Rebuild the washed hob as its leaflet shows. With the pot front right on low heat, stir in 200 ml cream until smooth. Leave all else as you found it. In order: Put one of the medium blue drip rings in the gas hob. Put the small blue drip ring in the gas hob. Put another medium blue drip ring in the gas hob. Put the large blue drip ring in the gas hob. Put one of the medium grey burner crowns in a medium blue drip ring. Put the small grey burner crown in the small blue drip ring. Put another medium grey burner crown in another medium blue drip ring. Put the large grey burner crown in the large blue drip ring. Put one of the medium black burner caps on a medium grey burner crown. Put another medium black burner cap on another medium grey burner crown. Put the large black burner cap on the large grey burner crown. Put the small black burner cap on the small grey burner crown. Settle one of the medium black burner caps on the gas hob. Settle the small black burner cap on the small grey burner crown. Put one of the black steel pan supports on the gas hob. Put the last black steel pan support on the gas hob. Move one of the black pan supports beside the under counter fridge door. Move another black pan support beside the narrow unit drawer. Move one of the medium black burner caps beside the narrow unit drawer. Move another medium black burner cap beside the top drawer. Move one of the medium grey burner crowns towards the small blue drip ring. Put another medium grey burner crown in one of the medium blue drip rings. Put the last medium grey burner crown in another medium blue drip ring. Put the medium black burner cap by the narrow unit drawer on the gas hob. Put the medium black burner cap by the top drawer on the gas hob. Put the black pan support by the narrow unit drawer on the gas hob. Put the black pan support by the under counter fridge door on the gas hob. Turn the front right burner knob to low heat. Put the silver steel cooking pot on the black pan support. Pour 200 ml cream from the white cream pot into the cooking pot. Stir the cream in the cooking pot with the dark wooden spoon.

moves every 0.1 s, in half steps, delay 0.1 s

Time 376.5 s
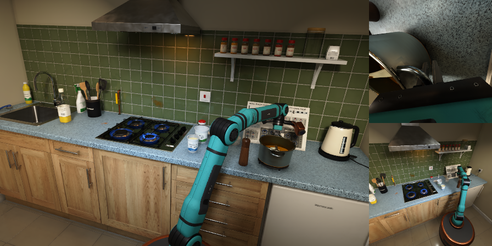C521 R652664588489594468529534590010

R410426572485458502500
R397434579485456500500
R387442579485454502500
R383446580485452502500
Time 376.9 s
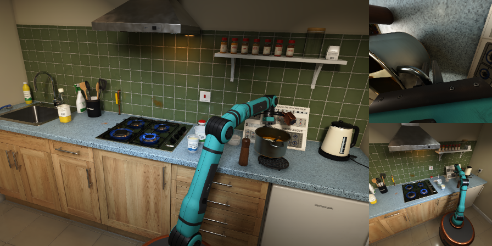C521 R639654598498594465509535593010

R381448573485450500500
R377448564486450499500
R369452554484452498500
R365454544484452498500
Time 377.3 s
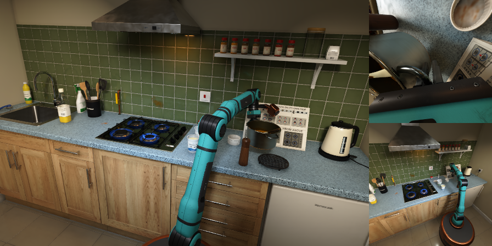C521 R621648611508594466482535592010

R361458535484452496500
R359462526485452494500
R357464518487454493500
R357464511485454492500
